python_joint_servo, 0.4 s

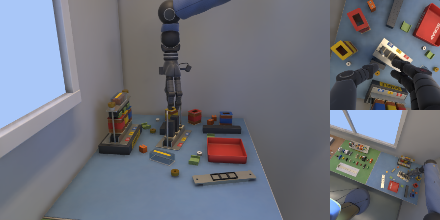R joints 93 62 -117 70 -69 16 -15, 756 -696 983, -4 13 -99, -41 90 13, 32, tips 0 -28 177, 15 26 178, -15 26 178. Torso joints 896. Base. Camera 562 317 1322, 20 -92 -34, -98 -21 -1
arm.servo_j([1.619, 1.082, -2.034, 1.229, -1.197, 0.286, -0.254])
arm.gripper.move(0.032)
arm.move_thumb(0.000, -0.028, 0.177)
arm.move_index(0.015, 0.026, 0.178)
arm.move_middle(-0.015, 0.026, 0.178)
torso.move(0.896)
base.move(0.000, 0.000, 0.000)

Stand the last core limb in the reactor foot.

arm.servo_j([1.562, 1.067, -1.974, 1.157, -1.213, 0.320, -0.010])
arm.move_index(0.015, 0.027, 0.178)
arm.move_middle(-0.015, 0.027, 0.178)
